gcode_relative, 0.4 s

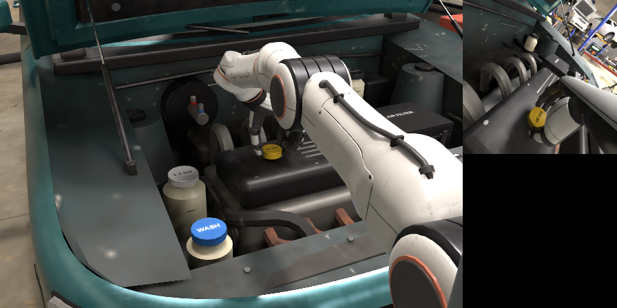R 882 -228 799, 10 -1 -99, 19 -98 3, 50, tips 21 31 177, 30 103 179, 6 103 178, -18 101 173, -39 102 156. Camera -123 292 1377, 82 -33 -47, -38 -92 -2

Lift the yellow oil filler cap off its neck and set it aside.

G91 G1 X0.0 Y-0.1 Z-0.2 A-0.1 B0.2 C12.7 S31.7
M100 (thumb) 3.2 37.3 -11.0
M100 (index) -1.3 -21.8 -5.4
M100 (middle) 0.8 -6.6 -2.8
M100 (ring) 0.0 -3.3 0.0
M100 (little) -0.1 -2.4 0.0
